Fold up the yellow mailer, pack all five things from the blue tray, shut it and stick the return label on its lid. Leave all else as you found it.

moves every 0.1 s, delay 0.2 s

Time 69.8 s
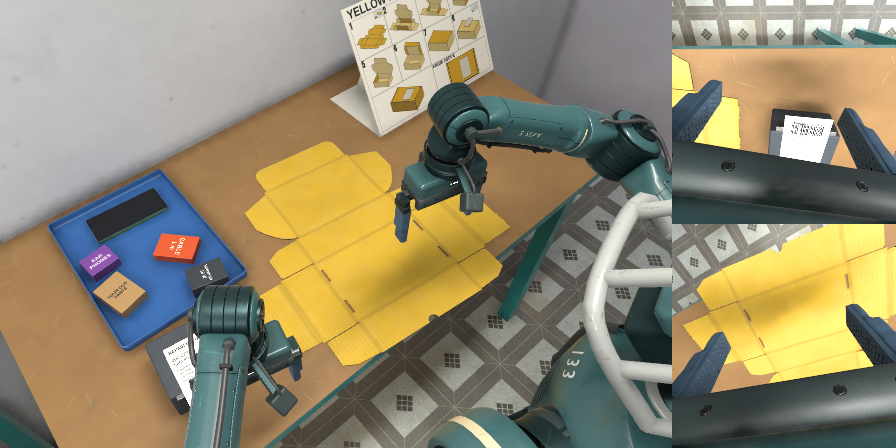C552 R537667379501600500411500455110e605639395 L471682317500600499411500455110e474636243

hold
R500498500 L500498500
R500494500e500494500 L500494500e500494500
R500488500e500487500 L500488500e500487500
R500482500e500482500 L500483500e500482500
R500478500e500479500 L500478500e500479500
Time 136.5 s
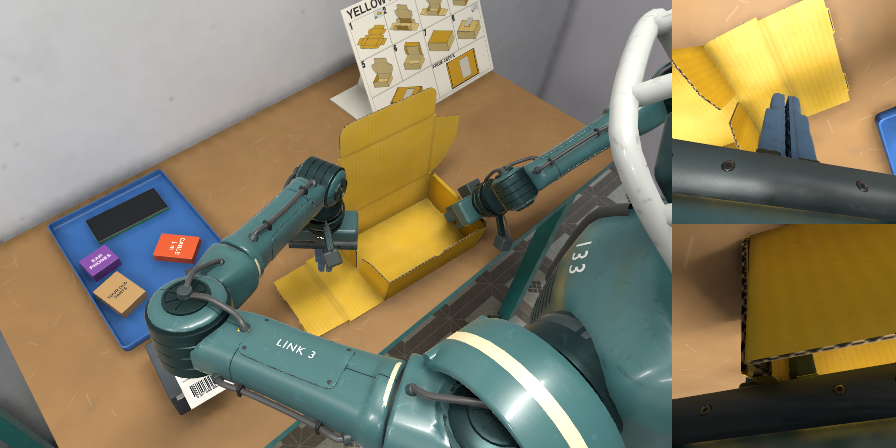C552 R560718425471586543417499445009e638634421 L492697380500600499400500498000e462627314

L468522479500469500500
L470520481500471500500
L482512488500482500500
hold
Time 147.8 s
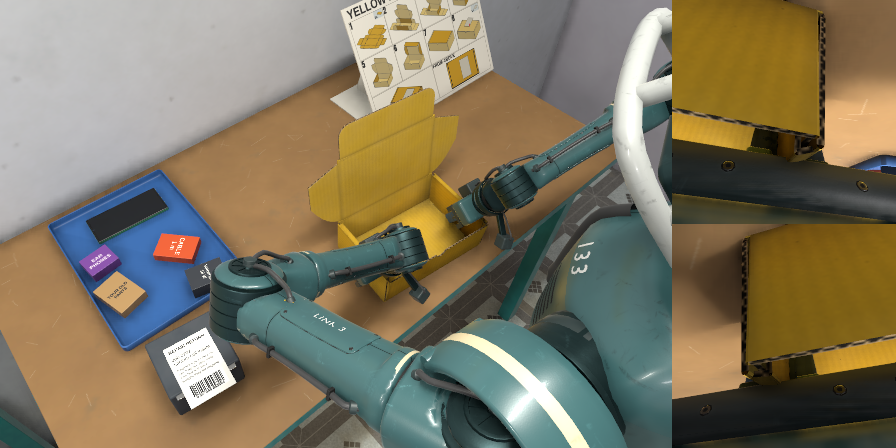C552 R560719425473587541416500445009e637633421 L510717394471586543417500444010e473638329

hold
hold
L499517500501500501495
L499517500501500501495
L499517500501501501495
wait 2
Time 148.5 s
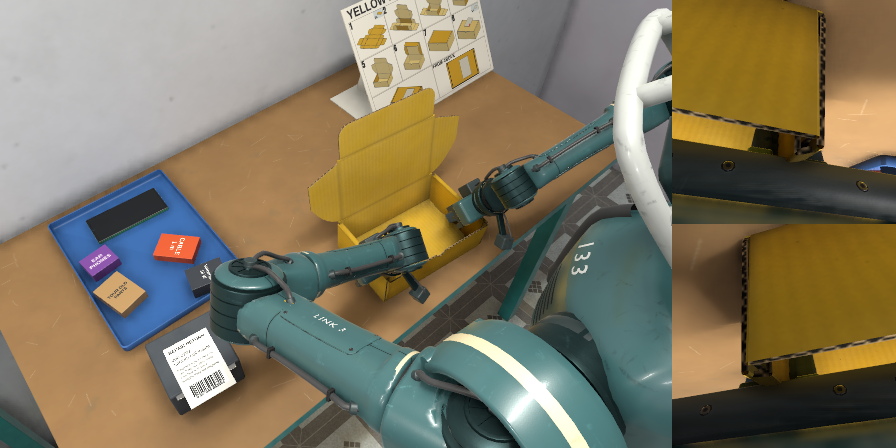C552 R560719425473587541416500445009e637633421 L509717394471586543417500444010e473638329

hold
hold
hold
L499518500501501501509
L499519500
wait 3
L499509500501500501504e502504501
L499501499e499498500
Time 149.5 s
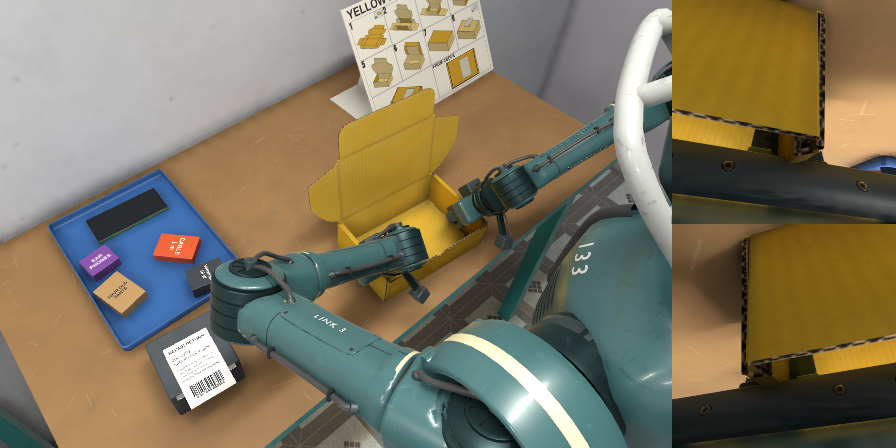C552 R560719425473587541416500445009e637633421 L510717394471586542417500444010e473638329

L500499499
hold
L500499501502501500500
hold
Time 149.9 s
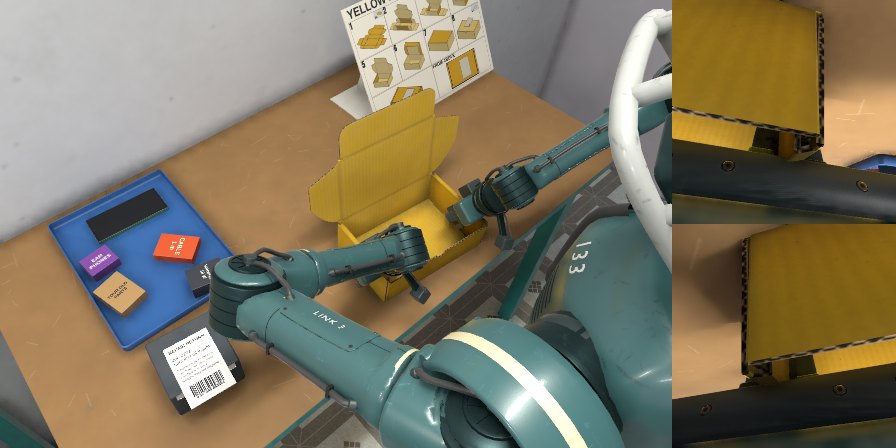C552 R560719425472586542417500445009e638633421 L509717394470586542418499443009e473637329

hold
L499503501501501500508
L499507501
L498510501
L498513501
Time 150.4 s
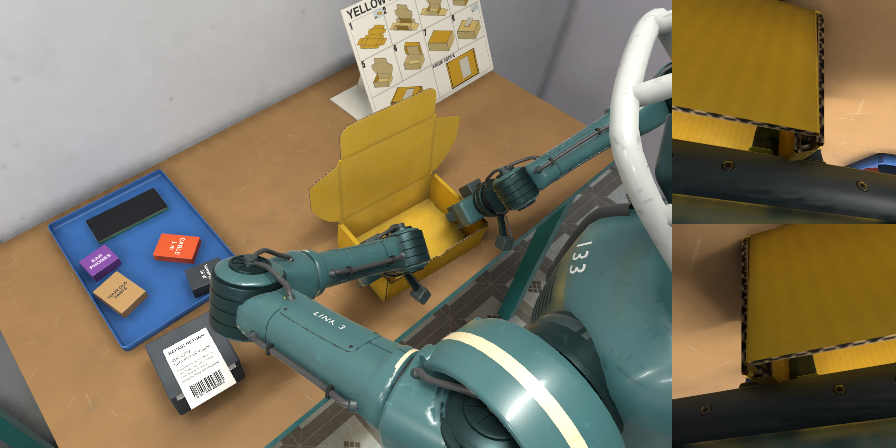C552 R560718425472586542417500445009e638633421 L510716394470585542417499444009e473637329

L498516501
L498519501
hold
hold
